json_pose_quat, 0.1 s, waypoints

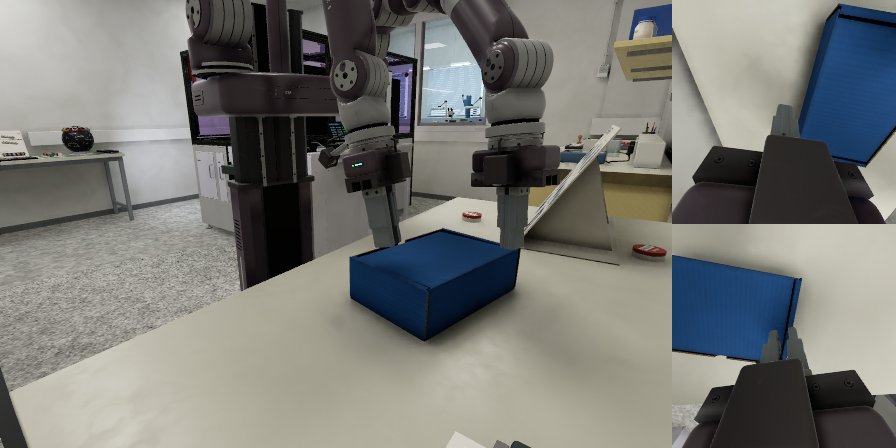R 470 -125 124, 23 4 -97, 35 -94 5, 13. L 590 -5 126, 13 -5 -99, -99 1 -13, 0. Base. Camera 809 -464 283, -77 57 -28, 59 80 -2
{"right": {"position": [0.470, -0.125, 0.124], "rotation": [0.002, 0.976, 0.180, 0.119], "gripper": 0.013}, "left": {"position": [0.590, -0.005, 0.126], "rotation": [0.030, -0.701, 0.710, -0.061], "gripper": 0.000}, "base": [0.000, 0.000, 0.000]}

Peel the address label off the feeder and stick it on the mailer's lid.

{"right": {"position": [0.501, -0.187, 0.125], "rotation": [0.064, 0.932, 0.299, 0.197], "gripper": 0.022}, "left": {"position": [0.589, -0.004, 0.126]}, "base": [0.001, 0.000, 0.000]}
